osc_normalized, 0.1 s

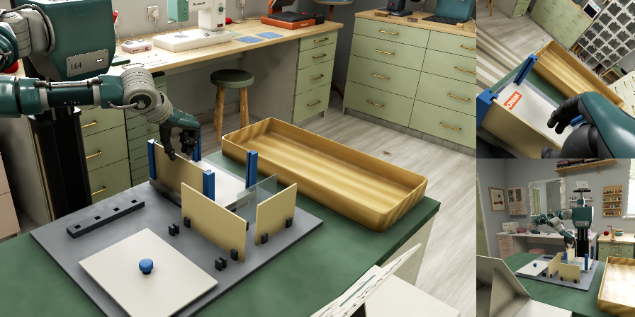R 497 -13 154, 0 5 -100, 6 100 5, 26, tips 15 26 124, 24 67 125, 7 67 125, -10 41 59, -22 40 54. Base. Camera 1194 -665 650, -55 69 -47, 77 63 3

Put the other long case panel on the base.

[0.133, -0.053, 0.016, 0.000, 0.000, 0.000, 0.40, 0.000, 0.000, 0.000, 0.000, 0.000, 0.000, 0.000, 0.000, 0.000, 0.000, 0.007, 0.018, 0.003, -0.007, 0.006, 0.000, 0.000, 0.000]
